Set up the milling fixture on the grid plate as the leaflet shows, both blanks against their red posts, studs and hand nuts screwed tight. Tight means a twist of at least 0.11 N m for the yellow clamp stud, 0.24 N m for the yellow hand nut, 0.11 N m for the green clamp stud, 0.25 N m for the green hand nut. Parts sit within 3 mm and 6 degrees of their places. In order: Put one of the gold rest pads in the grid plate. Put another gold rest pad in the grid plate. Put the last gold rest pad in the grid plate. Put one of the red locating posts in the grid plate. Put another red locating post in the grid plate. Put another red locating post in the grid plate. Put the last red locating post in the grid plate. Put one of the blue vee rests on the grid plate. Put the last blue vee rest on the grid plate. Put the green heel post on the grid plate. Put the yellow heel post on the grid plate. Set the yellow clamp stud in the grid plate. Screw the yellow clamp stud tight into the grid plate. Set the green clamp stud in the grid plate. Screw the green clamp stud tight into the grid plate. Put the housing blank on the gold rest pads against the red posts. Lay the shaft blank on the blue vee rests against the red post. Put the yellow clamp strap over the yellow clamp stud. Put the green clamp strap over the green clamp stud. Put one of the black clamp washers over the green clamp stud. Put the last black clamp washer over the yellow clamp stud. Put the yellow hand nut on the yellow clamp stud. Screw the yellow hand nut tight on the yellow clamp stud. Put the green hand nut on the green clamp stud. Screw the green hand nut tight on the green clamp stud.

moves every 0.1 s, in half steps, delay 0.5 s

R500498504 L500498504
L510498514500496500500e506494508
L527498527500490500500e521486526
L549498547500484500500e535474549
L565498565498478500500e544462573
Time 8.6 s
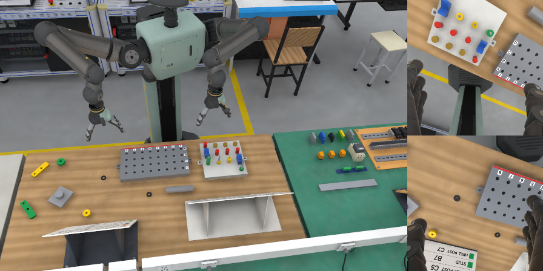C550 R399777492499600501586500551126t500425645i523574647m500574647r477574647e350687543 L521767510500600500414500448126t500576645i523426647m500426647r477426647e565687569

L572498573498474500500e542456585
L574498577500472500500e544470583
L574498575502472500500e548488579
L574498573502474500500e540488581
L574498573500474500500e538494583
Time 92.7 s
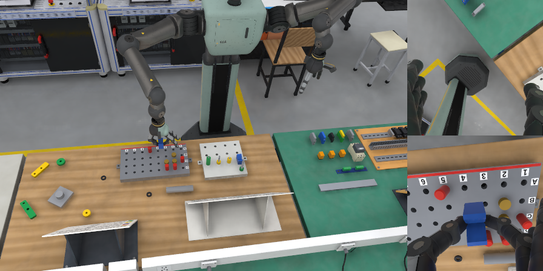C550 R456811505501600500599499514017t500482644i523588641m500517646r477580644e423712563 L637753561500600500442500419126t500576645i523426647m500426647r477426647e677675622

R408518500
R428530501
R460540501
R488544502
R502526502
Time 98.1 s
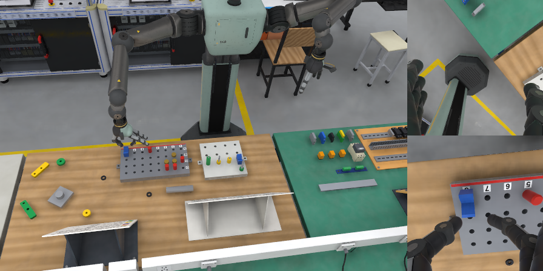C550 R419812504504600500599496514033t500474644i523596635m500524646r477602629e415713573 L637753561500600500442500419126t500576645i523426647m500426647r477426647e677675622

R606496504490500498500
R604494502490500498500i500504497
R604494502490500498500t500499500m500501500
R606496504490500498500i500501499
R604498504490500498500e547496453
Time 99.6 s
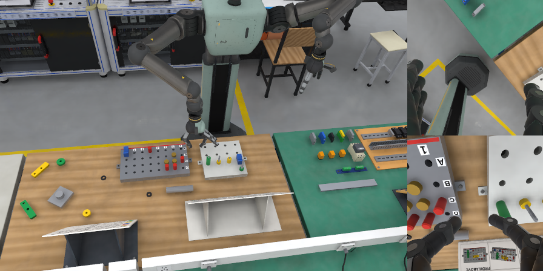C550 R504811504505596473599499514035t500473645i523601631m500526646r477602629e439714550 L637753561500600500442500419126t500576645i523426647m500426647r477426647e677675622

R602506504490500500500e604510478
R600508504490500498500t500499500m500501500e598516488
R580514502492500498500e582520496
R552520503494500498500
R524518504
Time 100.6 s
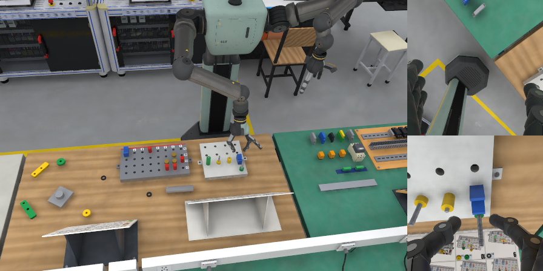C550 R556816503505590457599501514036t500472645i523601631m500526646r477602629e486721537 L638753561500600500442500419126t500576645i523426647m500426647r477426647e677674622

R496500502
R494500502
hold
R496498500
hold
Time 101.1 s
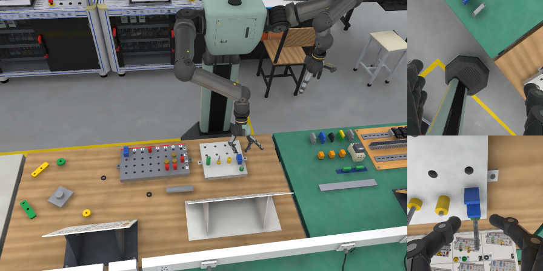C550 R558817503506590457599500514037t500472645i523601631m500526646r477602629e487721537 L637753561500600500442500419126t500576645i523426647m500426647r477426647e677674622

R498498502
R498506502
R496526500498498500500
R494540498t500502500i500502498m500498500
R496540500t500505500m500494500
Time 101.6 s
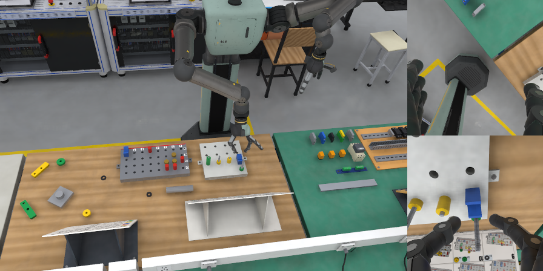C550 R557818503506590457599500514037t500472645i523601631m500526646r477602629e487721537 L637753561500600500442500419126t500576645i523426647m500426647r477426647e677674622

R498532502t500509500m500491500
R498516502t500511500m500489500
Rt500506500m500495500
R496498500500500500500t500505498i500501499m500490496r500498502
Rt500512494i500498501m500477489r500495505
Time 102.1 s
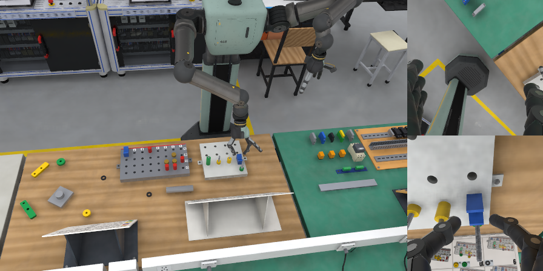C550 R557823502506590456599501515036t500472645i523601631m500526646r477602629e487725537 L637753561500600500442500419126t500576645i523426647m500426647r477426647e677674622

Rt500520490i500495504m500468482r500494505
Ri500494505m500470484r500494505
R498490502t500521491i500496503m500468484r500494505
R498476502i500497502r500493505
R498456502i500497502r500493505
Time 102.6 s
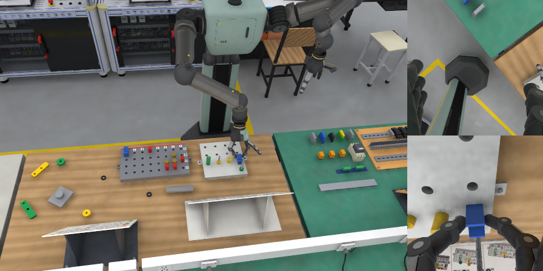C550 R557827502506590456599501515020t500480645i523600632m500518647r477602629e487728537 L637753561500600500442500419126t500576645i523426647m500426647r477426647e677674622

R498434504i500497502e496460496
R486420504i500497502r500495503e484448496
R460426505e460450497
R432446505
R410470508r500496502
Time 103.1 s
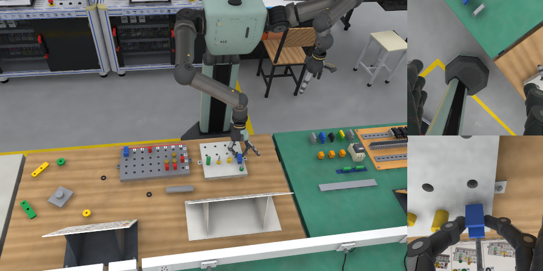C550 R557825502506590456599501515018t500481644i523591639m500517646r477593637e487727537 L637753561500600500442500419126t500576645i523426647m500426647r477426647e677674622

R396484506
R394492508
R396492508r500497502e403490530
R396492508e403488538
R396492508
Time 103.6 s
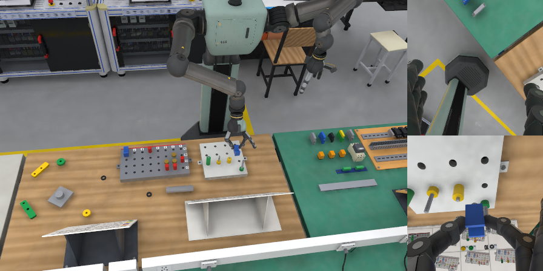C550 R549809503506590456599501515018t500482644i523588641m500517646r477586641e477715537 L638754561499600500442500419126t500576645i523426647m500426647r477426647e677675622

R394492510r500500499
R396492508
R392494508r500500499
R396496508r500497501e419498570
R394498508
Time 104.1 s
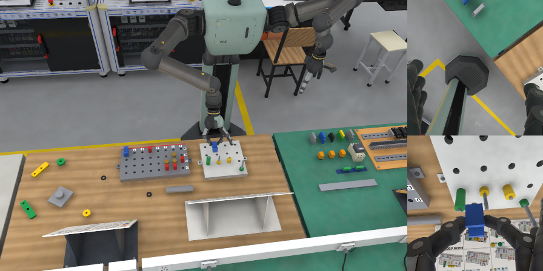C550 R521806505507590456599500515017t500482644i523588641m500517646r477582644e450712545 L637753561500600500442500419126t500576645i523426647m500426647r477426647e677675622

R396500508
R394502508
R396502508
R396504508
R396504508498502502500
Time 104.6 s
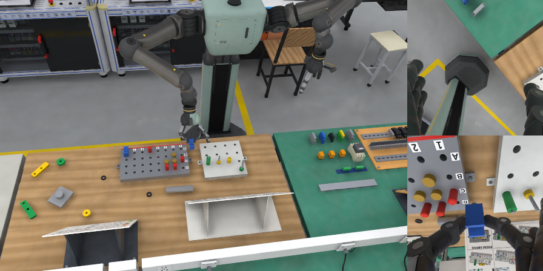C550 R493805507507590457599500516017t500482644i523588641m500517646r477580644e424713563 L637753561500600500442500419126t500576645i523426647m500426647r477426647e677675622

R396502508
R396502508
R398504508
R408512510
R438532507
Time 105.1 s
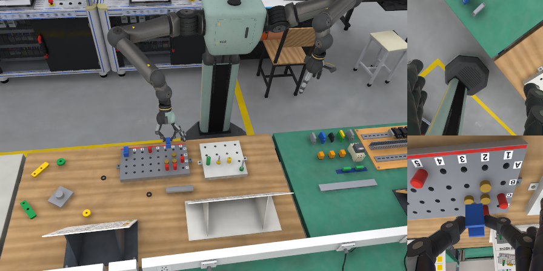C550 R465807509508590457599499516017t500482644i523588641m500517646r477578645e407716587 L637753561500600500442500419126t500576645i523426647m500426647r477426647e677675622

R470548503
R488552502
R498540502
R502518502
hold
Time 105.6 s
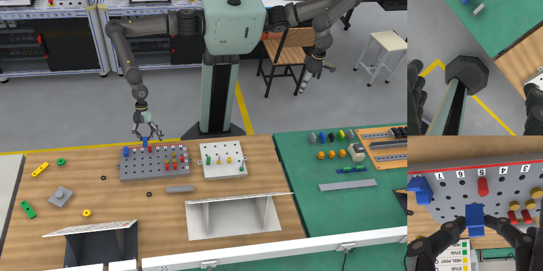C550 R437809511507590456599500515017t500482644i523588641m500517646r477578645e401719605 L637753561500600500442500419126t500576645i523426647m500426647r477426647e677675622

hold
R502494504
R502496504498500500500
R504502506490498498500
R504506508486498496500
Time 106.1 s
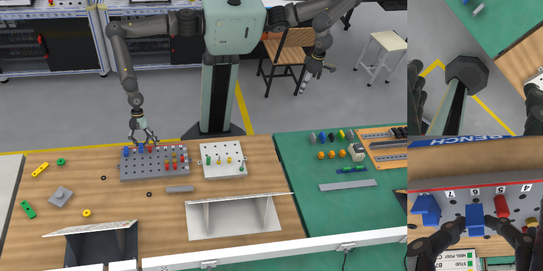C550 R433821511507590456599500515017t500482644i523588641m500517646r477578645e401720603 L637753561500600500442500419126t500576645i523426647m500426647r477426647e677675622

R502506508490500496500
R502508506
R502508502
R502508500
R502512502
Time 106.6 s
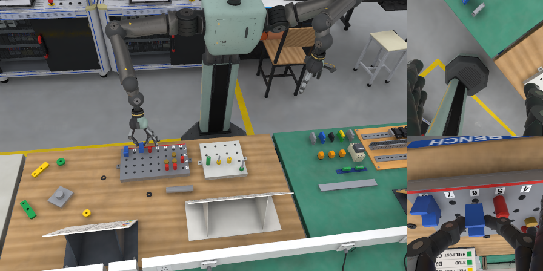C550 R433821511508588453599500516017t500482644i523588641m500517646r477578645e401720605 L637753561500600500442500419126t500576645i523426647m500426647r477426647e677675622

R500496502500500500500
hold
hold
R502496506
hold
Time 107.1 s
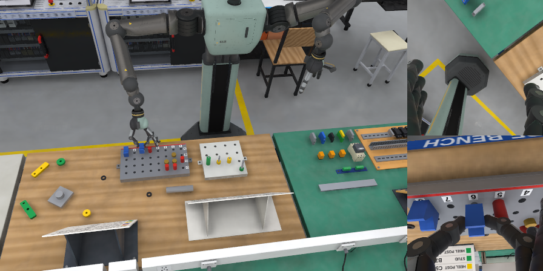C550 R434823512509586449599499515017t500482644i523588641m500517646r477578645e400721606 L637753561500600500442500419126t500576645i523426647m500426647r477426647e677674622

hold
R502498502
R502500502
R502502504
R500502504
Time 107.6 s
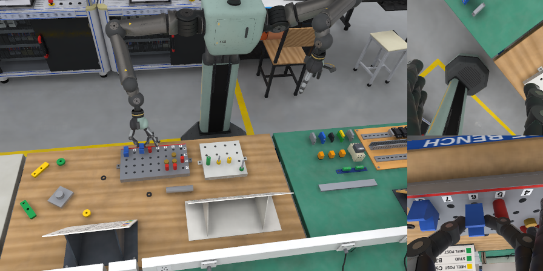C550 R434823512509586449599498515018t500482644i523588641m500517646r477578645e400721607 L637753561500600500442500419126t500576645i523426647m500426647r477426647e677675622

R500502502
R502502502
R502500502
R500500502
R500502504
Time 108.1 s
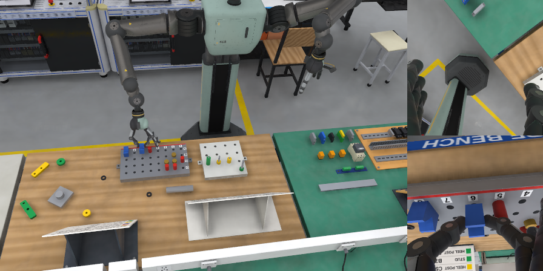C550 R434824512509586449599499515017t500482644i523588641m500517646r477578645e400721606 L637753561500600500442500419126t500576645i523426647m500426647r477426647e677675622

R502502504
R502502502
R502502502
R502502504
R500502504
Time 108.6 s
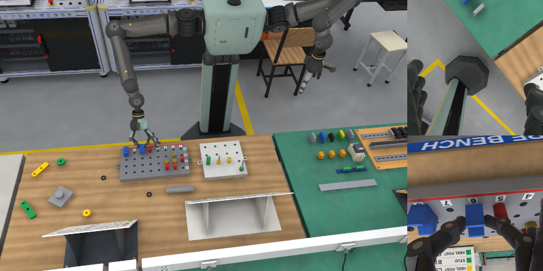C550 R434825512509586449599499515017t500482644i523588641m500517646r477578645e401721606 L637753561500600500442500419126t500576645i523426647m500426647r477426647e677675622

R500502504
R502502504
R502502504
R502502504500498500500
hold
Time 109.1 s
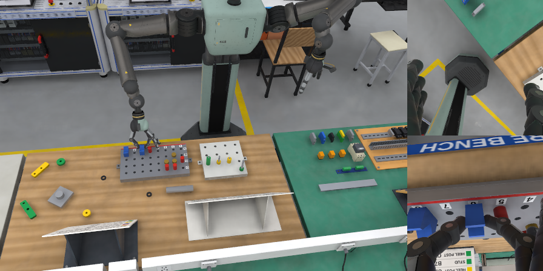C550 R434826512509586449599499515017t500482644i523588641m500517646r477578645e401721605 L637753561500600500442500419126t500576645i523426647m500426647r477426647e677675622

R500500504
R500498506
R502498506
hold
R502496504
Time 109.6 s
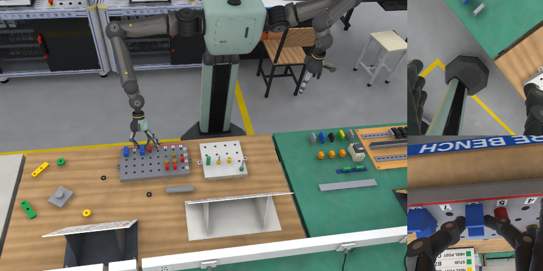C550 R434827512509586449599499516017t500481644i523588641m500517646r477578645e401721605 L637753561500600500442500419126t500576645i523426647m500426647r477426647e677675622

hold
R502500502
hold
R502502502
R502502504
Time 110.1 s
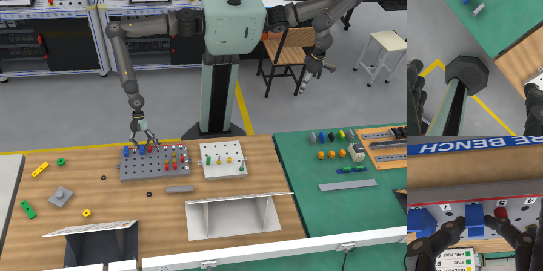C550 R434827512510586449599499516017t500481644i523588641m500517646r477578645e401721605 L637753561500600500442500419126t500576645i523426647m500426647r477426647e677675622

R502498504
R502498500
hold
R502500500
hold
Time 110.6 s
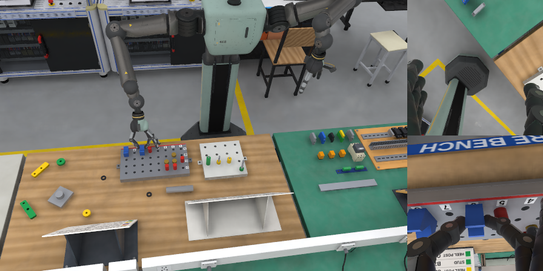C550 R434827512510586449599499516017t500481644i523588641m500517646r477578645e401721605 L637753561500600500442500419126t500576645i523426647m500426647r477426647e677675622

hold
hold
R500498500
R500496500
R500496498
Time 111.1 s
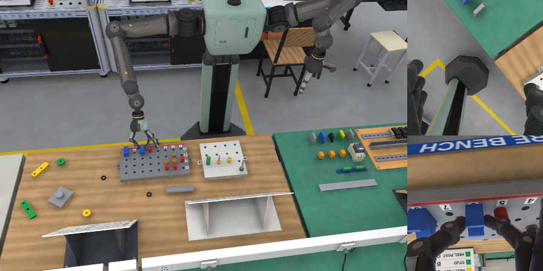C550 R434827512510586449599498516017t500481644i523588641m500517646r477578645e401721604 L637753561500600500442500419126t500576645i523426647m500426647r477426647e677675622

R498494500
R498494504
R500498502
R500500502
R500502502
hold
R498502504
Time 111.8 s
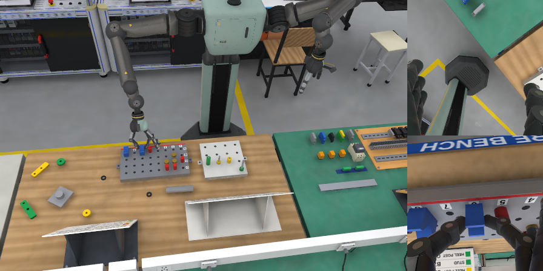C550 R433827511510586450599498516017t500482644i523588641m500517646r477578645e401721605 L637753561500600500442500419126t500576645i523426647m500426647r477426647e677675622

hold
R498498508
hold
R500498506
R502496508
R502498506
R500500504
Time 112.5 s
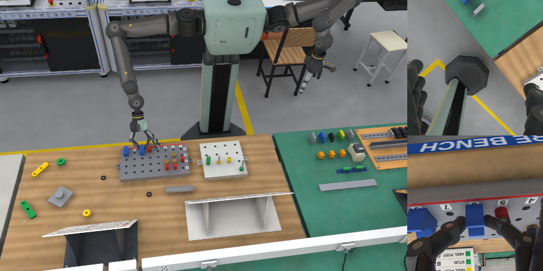C550 R433827511510586449599498516017t500482644i523588641m500517646r477578645e401721605 L637753561500600500442500419126t500576645i523426647m500426647r477426647e677675622

R502502504
hold
R500504504
R502502506
R506500508
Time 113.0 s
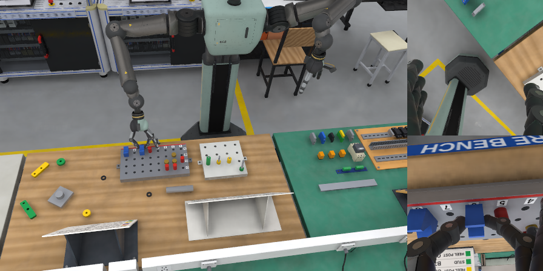C550 R433827512510586449599498516018t500481644i523588641m500517646r477578645e401721605 L637753561500600500442500419126t500576645i523426647m500426647r477426647e677675622

hold
R506498508
R506496504
R504498502
R504500502
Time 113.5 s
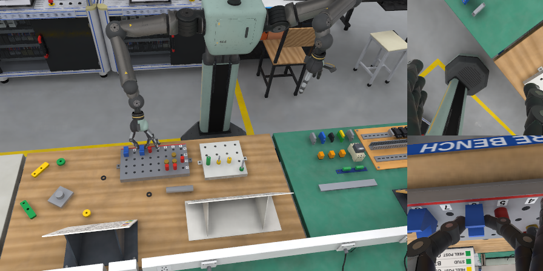C550 R433827512510585449599499516017t500481644i523588641m500517646r477578645e401721605 L637753561500600500442500419126t500576645i523426647m500426647r477426647e677675622

R504502502
hold
R504502504
R506500502
R504498502
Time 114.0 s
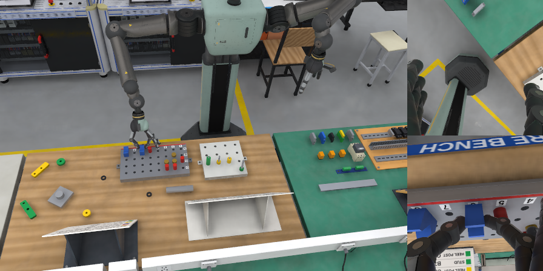C550 R434827512509586449599499516017t500481644i523588641m500516646r477578645e401721605 L637753561500600500442500419126t500576645i523426647m500426647r477426647e677675622

hold
R502500502
R502502502
hold
R504502502
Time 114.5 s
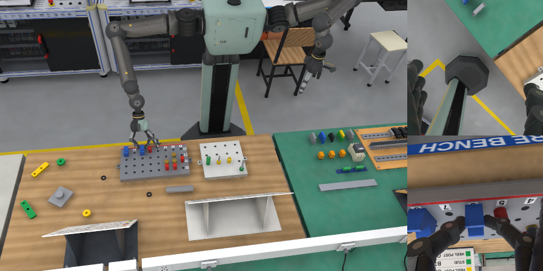C550 R434827512509586449599499516017t500481644i523588641m500516646r477578645e401721604 L637753561500600500442500419126t500576645i523426647m500426647r477426647e677675622

R504500498
hold
R504500502
R502500504
hold
hold
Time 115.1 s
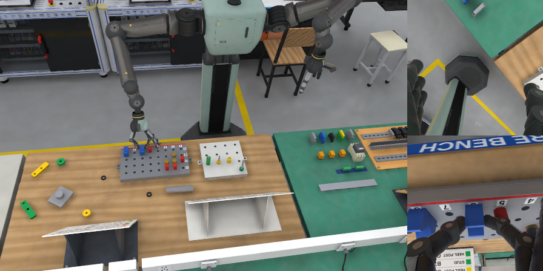C550 R434827512509586449599499516017t500481644i523588641m500516646r477578645e401721604 L637753561500600500442500419126t500576645i523426647m500426647r477426647e677674622

hold
R502498500
R502496500
R500498498
R500496498
R498494500
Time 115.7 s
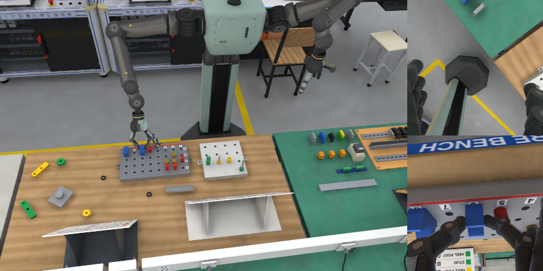C550 R434827511509586449599499516017t500481644i523588641m500516646r477578645e401721604 L637753561500600500442500419126t500576645i523426647m500426647r477426647e677674622

R500496500
R500500502
R500502502
hold
R500502502
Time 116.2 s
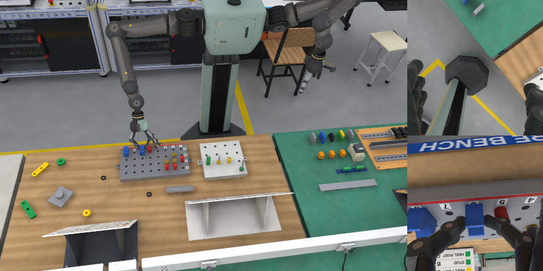C550 R434827511510586450599498516017t500481644i523588641m500517646r477578645e401721604 L637753561500600500442500419126t500576645i523426647m500426647r477426647e677675622

R500502500
R498500500
R496498502
R498500500
R500502502
hold
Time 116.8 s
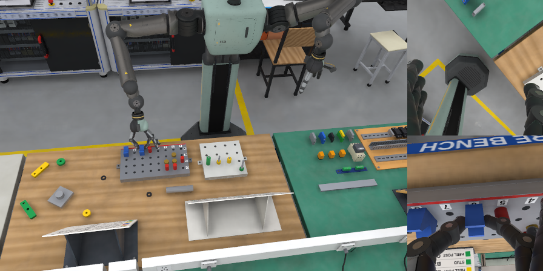C550 R433827511510586449599498516017t500481644i523588641m500517646r477578645e401721604 L637753561500600500442500419126t500576645i523426647m500426647r477426647e677674622

hold
R500504502
R498502502
R496500506
R496500506
R496498506
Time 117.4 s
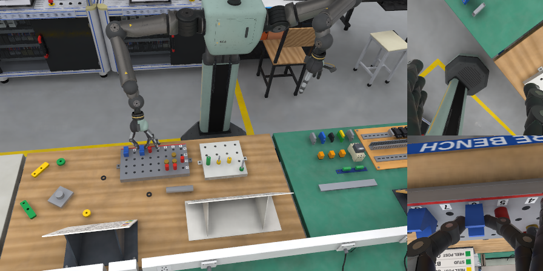C550 R433827511510586449599498516017t500481644i523588641m500517646r477578645e401721604 L637753561500600500442500419126t500576645i523426647m500426647r477426647e677674622

R496496506
R498498506
R500500504
R500502504
R500504504
hold
R498504508
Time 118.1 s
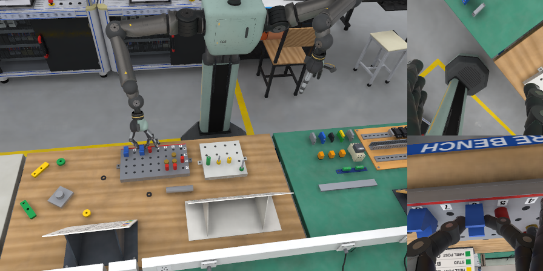C550 R433827512510586449599498517018t500482644i523588641m500517646r477578645e401721605 L637753561500600500442500419126t500576645i523426647m500426647r477426647e677675622

R498500510
R500500510
R500502506
R500502504
R500504504
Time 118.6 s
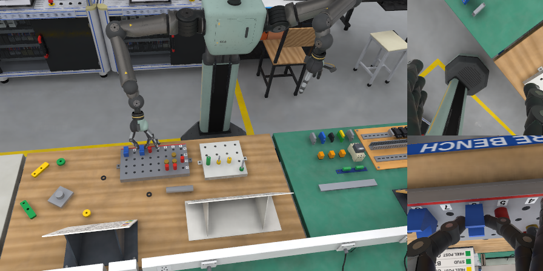C550 R433827512510585449599498516017t500482644i523588641m500517646r477578645e401721605 L637753561500600500442500419126t500576645i523426647m500426647r477426647e677675622

hold
R500502504
R502500508
R502498510
R502498510
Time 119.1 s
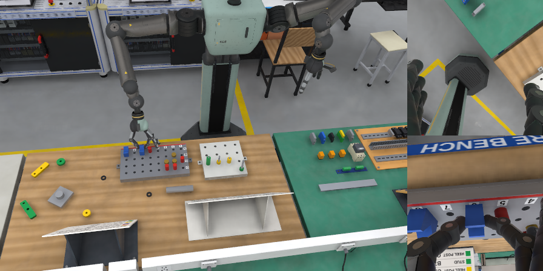C550 R433827512510585449599498516017t500482644i523588641m500517646r477578645e401721605 L637753561500600500442500419126t500576645i523426647m500426647r477426647e677675622

R504498510
R506496508
R504498504
R504500504
R502502504
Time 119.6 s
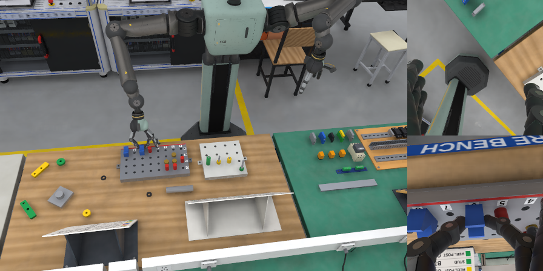C550 R433827512510585449599499516017t500481644i523588641m500517646r477578645e401721605 L637753561500600500442500419126t500576645i523426647m500426647r477426647e677675622

hold
R504502504
R506500506
hold
R502500504
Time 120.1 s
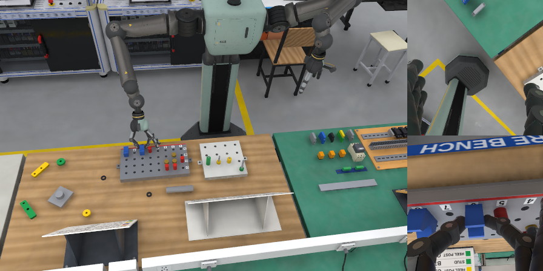C550 R434827512509585449599499516017t500481644i523588641m500516646r477578645e401721605 L637753561500600500442500419126t500576645i523426647m500426647r477426647e677675622

hold
hold
R502502504
hold
R506500504
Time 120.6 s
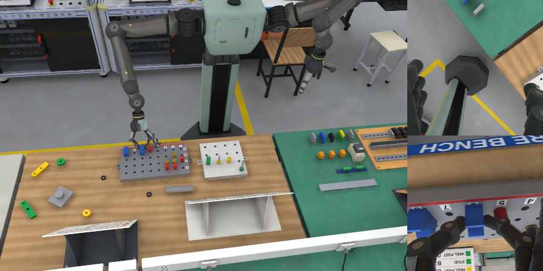C550 R434827512509585449599499516017t500481644i523588641m500516646r477578645e401721605 L637753561500600500442500419126t500576645i523426647m500426647r477426647e677675622

R508498504
R508498506
R510496504
R506496500
R504498500
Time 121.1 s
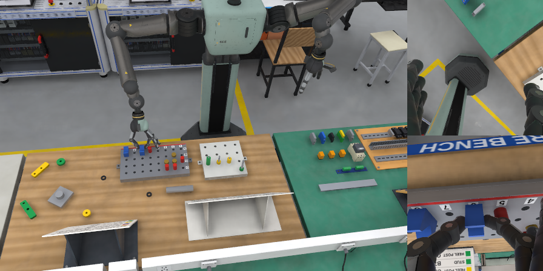C550 R434827512509586449599499516017t500481644i523588641m500516646r477578645e401721605 L637753561500600500442500419126t500576645i523426647m500426647r477426647e677675622

hold
R504500500
R504502500
R506500500
R506498498
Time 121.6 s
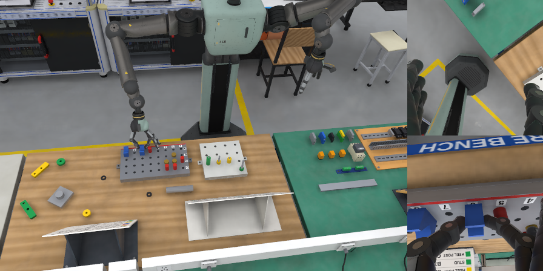C550 R434827512509586449599499516017t500481644i523588641m500516646r477578645e401721605 L637753561500600500442500419126t500576645i523426647m500426647r477426647e677675622

R504498500
hold
hold
R502500500
hold
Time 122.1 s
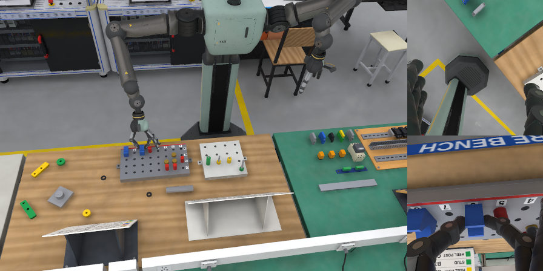C550 R434827512509586449599499516017t500481644i523588641m500516646r477578645e401721604 L637753561500600500442500419126t500576645i523426647m500426647r477426647e677674622

R504498500
R506496496
hold
R506494496
R502494496
R502496498
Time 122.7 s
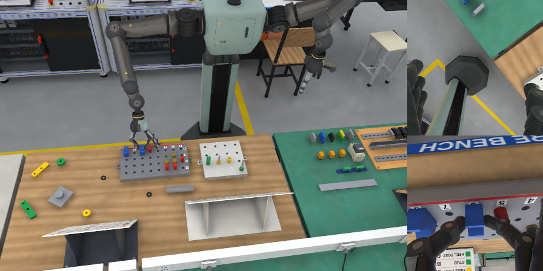C550 R434827511509586449599499516017t500481644i523588641m500516646r477578645e401721604 L637753561500600500442500419126t500576645i523426647m500426647r477426647e677674622

R502498498
R502500500
R502500500
R502500498
R502498496
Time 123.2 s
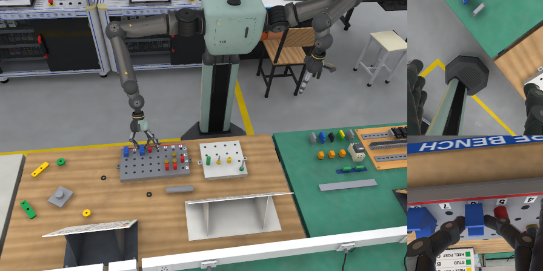C550 R434826511509586450599499516017t500481644i523588641m500516646r477578645e401721604 L637753561500600500442500419126t500576645i523426647m500426647r477426647e677675622

R500496496
R500496498
R500498500
R500500500
R500500500
hold
R498500498
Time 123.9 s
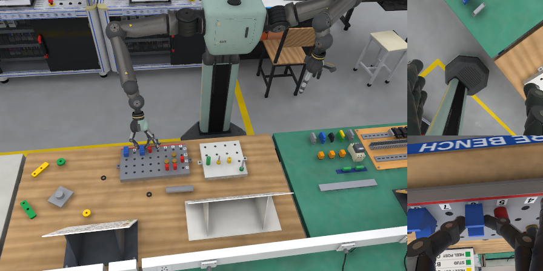C550 R434827511510586450599498516017t500481644i523588641m500516646r477578645e401721604 L637753561500600500442500419126t500576645i523426647m500426647r477426647e677674622

R496498496
R500498498
R502500500
hold
hold
R502502502
